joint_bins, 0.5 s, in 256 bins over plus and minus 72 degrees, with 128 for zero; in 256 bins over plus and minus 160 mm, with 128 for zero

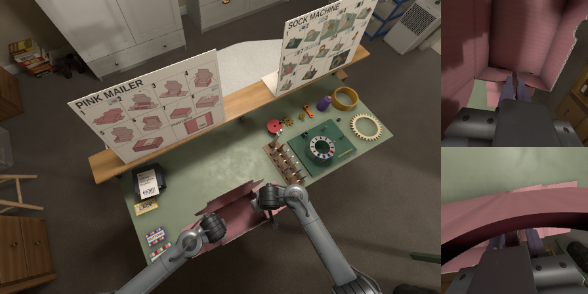R joints -4 17 -22 93 -65 -74 62, 311 -164 56, 0 0 -100, 44 -90 0, 42. L joints -11 14 -49 101 -8 -84 -5, 217 23 65, 0 0 -100, -89 -46 0, 10. Torso joints 715. Base. Head 0 68. Camera 217 0 943, 37 0 -93, 0 -100 0

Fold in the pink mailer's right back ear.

132 134 116 120 146 137 121 4 128 127 128 127 128 128 128 33 128 128 128 128 128 128
